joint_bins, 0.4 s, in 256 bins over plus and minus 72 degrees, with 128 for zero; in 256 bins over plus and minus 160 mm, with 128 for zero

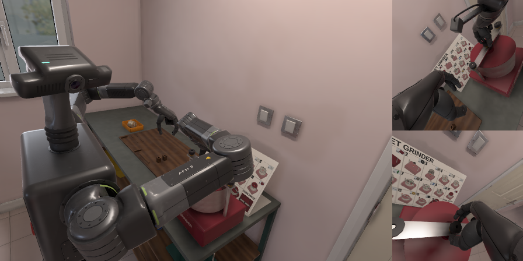R joints 104 7 -100 89 69 -94 109, 500 18 288, 0 0 -100, 89 -45 1, 38, tips 15 20 124, 24 73 126, 7 74 126, -10 40 66, -21 39 60. L joints 119 71 -104 117 92 -62 20, 433 267 347, 0 0 -100, -89 46 0, 44, tips 15 -17 124, 24 -76 126, 6 -76 125, -10 -40 66, -21 -39 59. Torso joints 382. Base. Camera -46 -549 812, 56 71 -43, 80 -59 8

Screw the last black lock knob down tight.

122 153 135 142 128 175 47 101 128 128 128 128 128 128 128 128 128 128 128 128 128 128 128 128 128 128 128 128 128 128 117 128 128 128 128 128 128 128 128 128 128 128 128 128 128 128 128 128 128 128
